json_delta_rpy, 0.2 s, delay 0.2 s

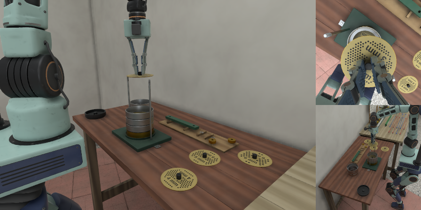R 407 111 298, 0 0 -100, 76 -65 0, 13. Base. Camera -24 -561 373, 59 76 -27, 79 -62 -2

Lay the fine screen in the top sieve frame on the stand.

{"arm": {"position": {"x": -0.3, "y": 2.0, "z": -43.8}, "grip": 0.00}}
